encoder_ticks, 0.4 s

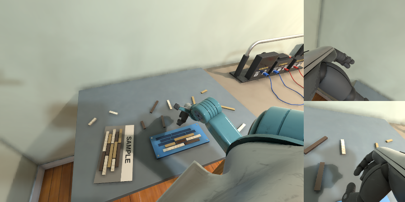R joints -19 19 25 133 13 -82 63, 334 -417 905, 26 27 -93, 47 -87 -12, 11, tips 18 28 106, 17 65 108, 7 44 74. L joints 97 28 -27 108 68 -103 107, 461 95 1454, 22 -83 -51, -94 -32 11, 96, tips 15 12 123, 21 -106 124, 4 -106 125. Torso joints 370. Base. Head -41 44. Camera 110 -53 1429, 54 -47 -70, -65 -76 0
1827,2267,2331,3562,2197,1111,2768,11,18,28,106,17,65,108,7,44,74,3156,2364,1737,3279,2821,877,3266,96,15,12,123,21,-106,124,4,-106,125,370,0,0,2048,1584,2553

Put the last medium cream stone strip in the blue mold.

1948,2223,2265,3508,2002,1023,2898,11,18,29,106,17,66,107,7,44,74,3156,2364,1737,3278,2821,877,3266,96,15,12,123,21,-106,124,4,-106,125,369,0,0,2048,1585,2553
